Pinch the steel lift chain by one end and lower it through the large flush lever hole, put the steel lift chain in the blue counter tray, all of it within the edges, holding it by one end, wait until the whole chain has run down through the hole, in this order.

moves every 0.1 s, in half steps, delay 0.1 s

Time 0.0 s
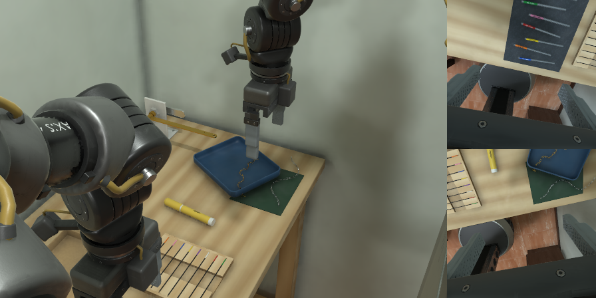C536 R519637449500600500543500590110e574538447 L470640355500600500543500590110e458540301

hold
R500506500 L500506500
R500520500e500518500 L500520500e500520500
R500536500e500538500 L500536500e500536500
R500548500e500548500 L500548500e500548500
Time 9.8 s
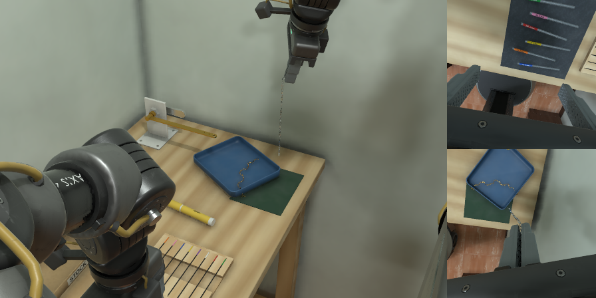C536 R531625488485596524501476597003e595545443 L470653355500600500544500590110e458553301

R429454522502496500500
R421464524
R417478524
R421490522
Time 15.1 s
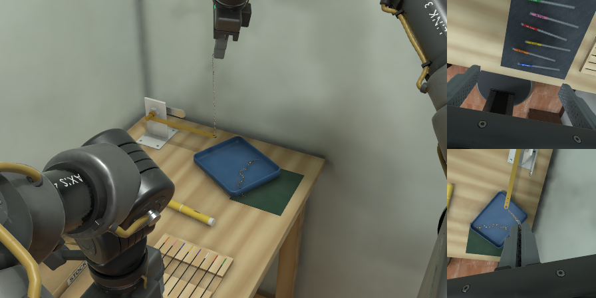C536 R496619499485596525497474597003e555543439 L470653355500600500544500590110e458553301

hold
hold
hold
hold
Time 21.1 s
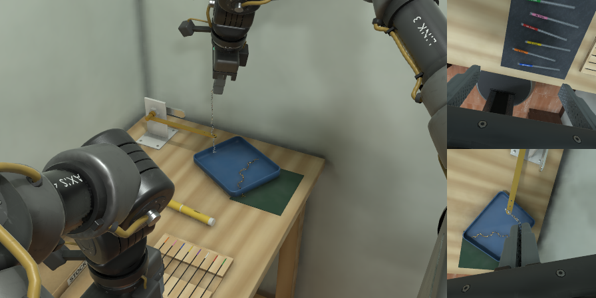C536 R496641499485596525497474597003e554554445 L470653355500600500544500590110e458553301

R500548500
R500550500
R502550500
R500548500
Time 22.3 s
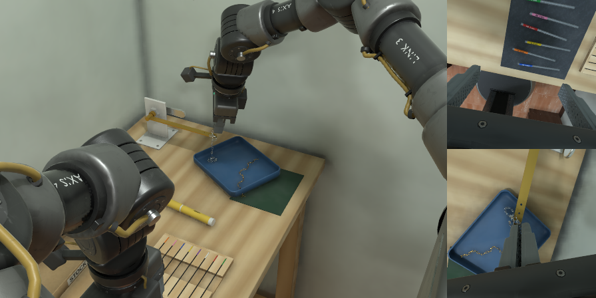C536 R496666499485596525497474597003e551568449 L470653355500600500544500590110e458553301

hold
hold
hold
hold
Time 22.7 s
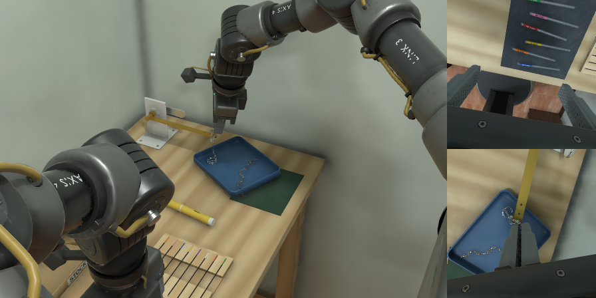C536 R496666499485596525497474597003e551568449 L470653355500600500544500590110e458553301

hold
hold
hold
hold
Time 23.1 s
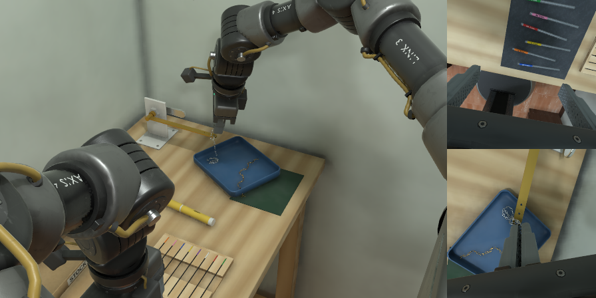C536 R496666499485596525497474597003e551568449 L470653355500600500544500590110e458553301

hold
hold
hold
hold
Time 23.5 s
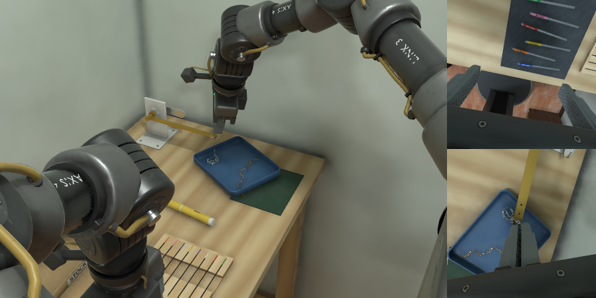C536 R496666499485596525497474597003e551568449 L470653355500600500544500590110e458553301

hold
hold
hold
hold
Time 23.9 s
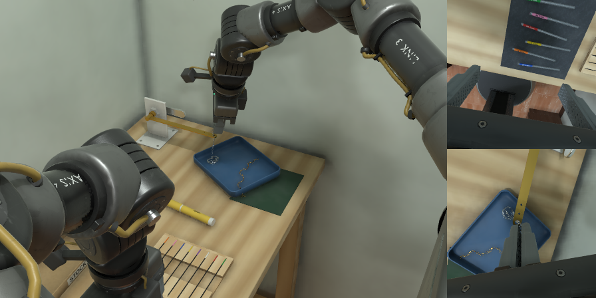C536 R496666499485596525497474597003e551568449 L470653355500600500544500590110e458553301

hold
hold
hold
hold
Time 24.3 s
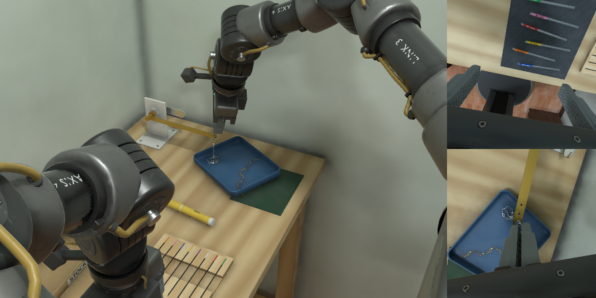C536 R496666499485596525497474597003e551568449 L470653355500600500544500590110e458553301

hold
hold
R500500500500500500515
hold
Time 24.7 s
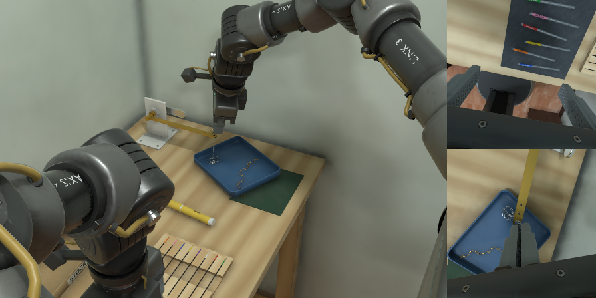C536 R496666499485596525497474597003e551568449 L470653355500600500544500590110e458553301

hold
hold
hold
hold
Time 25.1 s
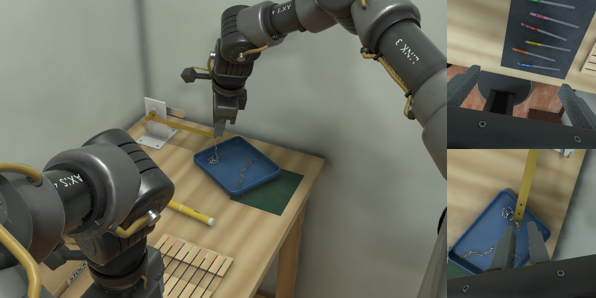C536 R496666499485596525497474597018e551568449 L470653355500600500544500590110e458553301

hold
hold
R500496498
R501490496
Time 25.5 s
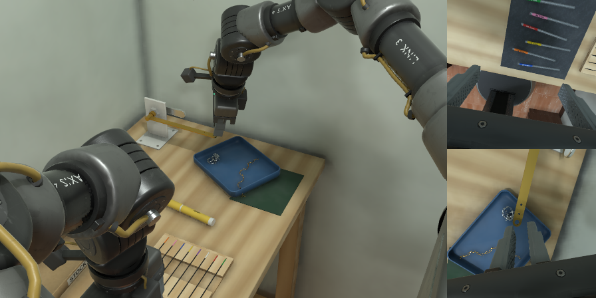C536 R496666499485596525497474597018e551568449 L470653355500600500544500590110e458553301

R505480493
R508462488
R509446484
R511434480
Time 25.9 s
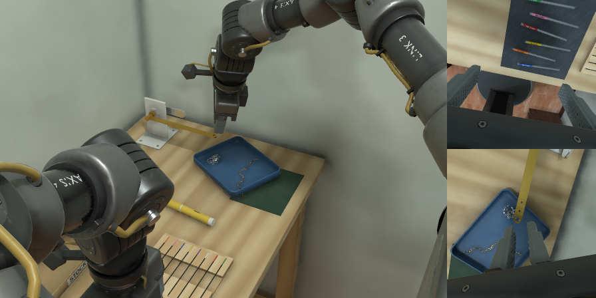C536 R496662498485596525497474597018e553565449 L470653355500600500544500590110e458553301

R513430480
R511434482
R509444484
R506462489
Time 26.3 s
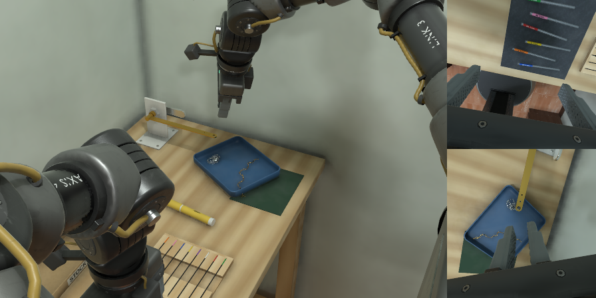C536 R499649494484595525497474597018e559556447 L470653355500600500544500590110e458553301

R505476493
hold
hold
hold
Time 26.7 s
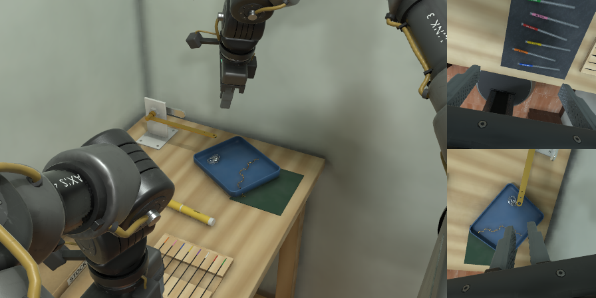C536 R500643493484596525497474597018e561553446 L470653355500600500544500590110e458553301

hold
hold
hold
hold
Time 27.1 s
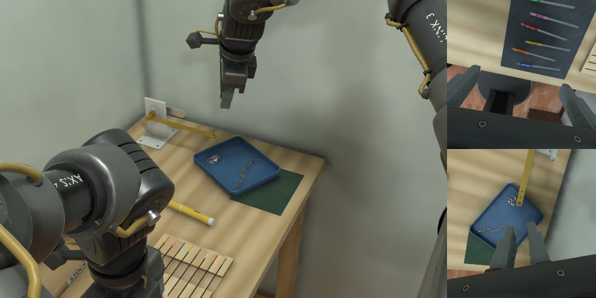C536 R500643493485596525497474597018e561553446 L470653355500600500544500590110e458553301

hold
hold
hold
hold
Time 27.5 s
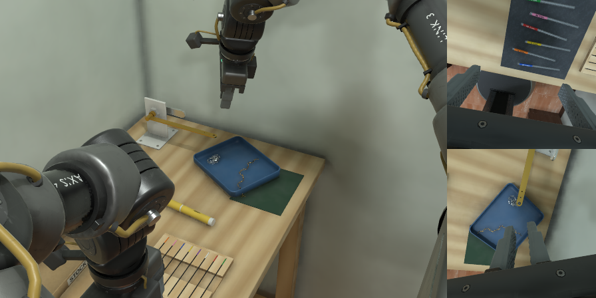C536 R500643493485596525497474597018e561553446 L470653355500600500544500590110e458553301

hold
hold
hold
hold
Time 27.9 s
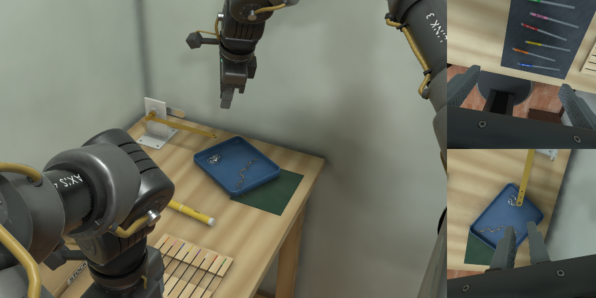C536 R500643493485596525497474597018e561553446 L470653355500600500544500590110e458553301

hold
hold
hold
hold
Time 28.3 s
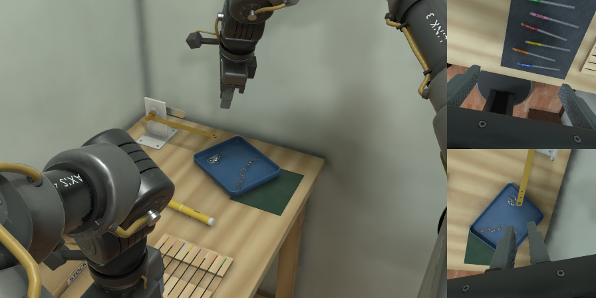C536 R500643493485596525497474597018e561553446 L470653355500600500544500590110e458553301

done
